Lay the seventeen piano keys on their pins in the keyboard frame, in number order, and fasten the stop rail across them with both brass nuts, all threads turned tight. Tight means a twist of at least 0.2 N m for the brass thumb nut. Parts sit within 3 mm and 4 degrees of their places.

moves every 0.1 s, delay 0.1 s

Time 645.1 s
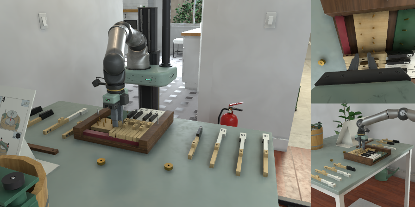C520 R461599473500600500536500593025e458520562

hold
R500501500500500500513
hold
hold
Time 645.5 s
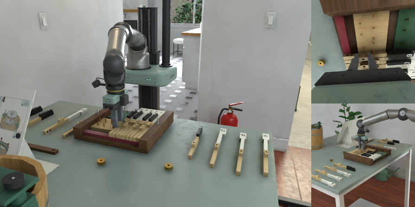C520 R461599474501600500536500593038e458520562

hold
R500496500
R500489500
R504482501
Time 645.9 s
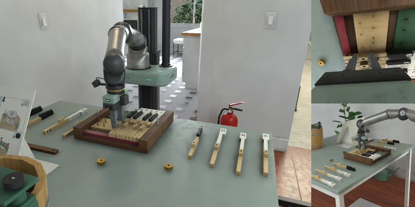C520 R461598474501600500536500593038e458520562

R511479502
R519482503
R525490504
R528496505500501500500
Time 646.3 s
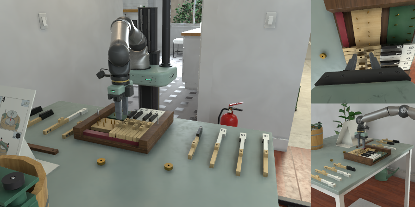C520 R467590475501600500536500593038e460514563

R528499505
R522500504
R512500502
hold
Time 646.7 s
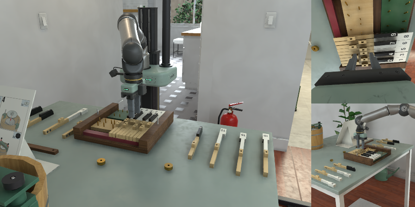C520 R478590476500600500537500593038e465511564

hold
hold
B500502500
B500507500
B500515500
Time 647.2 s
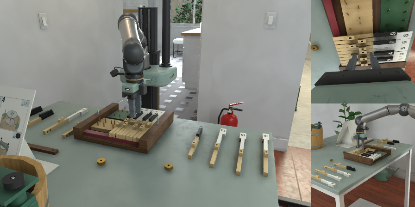C520 R478590476501600500537500593038e465511564

B500524501
B500532501
B500539501
B500546501
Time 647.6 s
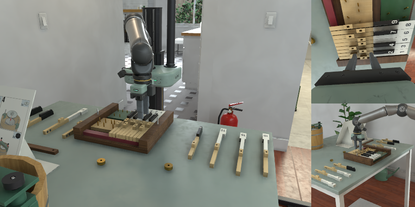C520 R490590472501600500537500593038e479511559

B500553501
B500558501
B500561501
B500564501
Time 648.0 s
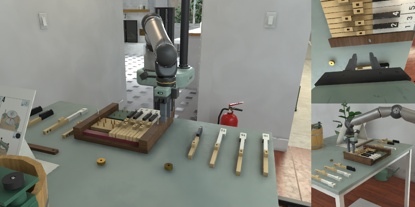C520 R510590464501600500537500593038e496511552

B500567501
B500568501
B501567501
B501566502
